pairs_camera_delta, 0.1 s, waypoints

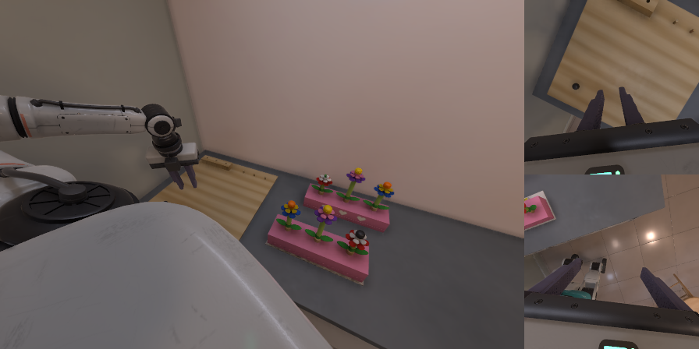R 384 222 66, 0 77 64, 63 50 -60, 128. L -257 34 638, -3 62 78, 98 -12 14, 33. Base. Head 51 40. Camera 552, 0 -77 -64

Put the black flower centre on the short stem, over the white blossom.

R: position x=+0 y=-1 z=-1 | L: position x=-90 y=+31 z=+26 rotation rx=+0.0 ry=-2.6 rz=-2.2 | base forward=+0 left=+0 turn_left=+0.0 | head pan=-0.5 tilt=+0.1
